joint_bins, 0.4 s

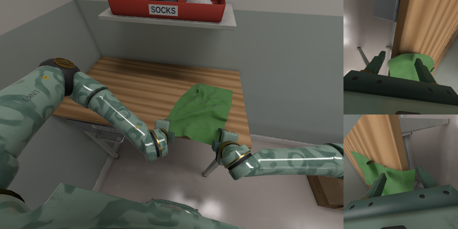R joints 75 39 -109 130 44 -104 47, 426 -134 799, 64 2 -76, -76 0 -64, 76. L joints 90 23 -123 127 55 -106 65, 424 92 803, 64 0 -77, 77 0 64, 74. Torso joints 276. Base. Head 11 54. Camera 163 14 1301, 57 12 -81, 20 -98 0

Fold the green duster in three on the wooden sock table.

131 129 131 130 133 127 126 163 131 129 131 129 132 129 126 158 128 128 128 128 128 128
